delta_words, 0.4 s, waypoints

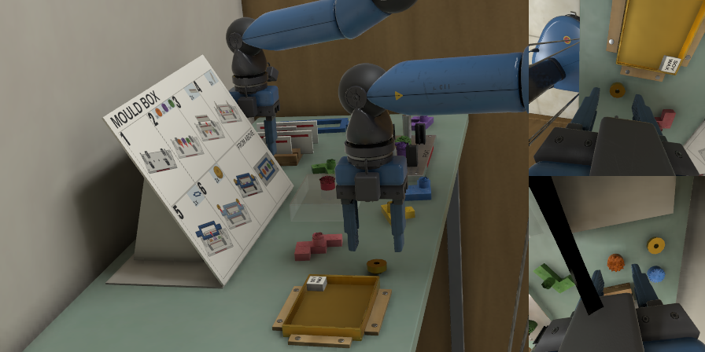R -65 508 1662, 0 100 0, -96 0 27, 48. L 110 514 1175, 0 100 0, -96 0 28, 55. Base. Camera 565, -3 32 95, 99 10 0

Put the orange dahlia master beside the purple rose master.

R right 1 down 4 close 3 L down 3 tipaway 0 close 6 B500500500
